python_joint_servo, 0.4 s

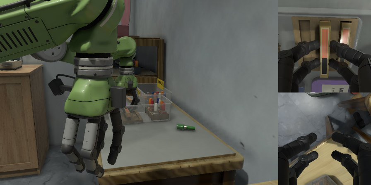R joints -24 -39 84 63 128 137 72, 389 -58 134, -1 0 -100, 17 99 0, 24, tips 18 -20 147, 18 20 147, -18 20 146, -18 -20 146. L joints 53 -37 78 53 39 -116 11, 288 475 54, 0 0 -100, -90 -44 0, 13, tips 19 14 146, 18 -15 146, -18 -14 146, -18 14 146. Torso joints 701. Base. Camera 533 -370 337, -21 95 -23, 97 22 1
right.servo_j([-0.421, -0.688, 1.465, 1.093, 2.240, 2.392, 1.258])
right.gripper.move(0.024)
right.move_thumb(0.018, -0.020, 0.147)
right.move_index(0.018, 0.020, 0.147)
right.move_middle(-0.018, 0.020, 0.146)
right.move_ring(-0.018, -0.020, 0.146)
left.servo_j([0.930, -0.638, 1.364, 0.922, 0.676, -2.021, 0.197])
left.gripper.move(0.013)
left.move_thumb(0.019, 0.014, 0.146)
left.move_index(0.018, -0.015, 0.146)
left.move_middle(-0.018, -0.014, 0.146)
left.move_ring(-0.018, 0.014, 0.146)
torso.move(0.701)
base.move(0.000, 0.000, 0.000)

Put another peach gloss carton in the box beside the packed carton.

left.servo_j([0.931, -0.620, 1.329, 0.919, 0.649, -1.983, 0.161])
left.gripper.move(0.000)
left.move_thumb(0.019, 0.010, 0.144)
left.move_index(0.018, -0.008, 0.143)
left.move_middle(-0.018, -0.007, 0.143)
left.move_ring(-0.018, 0.007, 0.143)
